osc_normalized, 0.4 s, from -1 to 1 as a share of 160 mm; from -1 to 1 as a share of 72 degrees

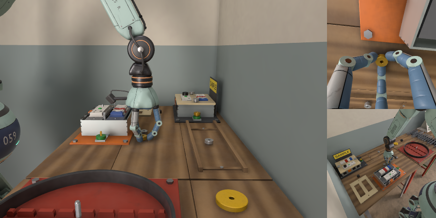R 461 -18 15, 0 0 -100, 49 87 0, 18, tips 0 -17 146, 16 8 146, -15 9 146. Base. Camera 464 -718 271, 8 97 -24, 100 -8 0

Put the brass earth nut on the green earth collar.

[-0.006, -0.003, 0.086, 0.000, 0.000, -0.042, 0.95, 0.000, 0.000, 0.000, 0.000, 0.000, 0.000, 0.000, 0.000, 0.000, 0.000, 0.000, 0.000]
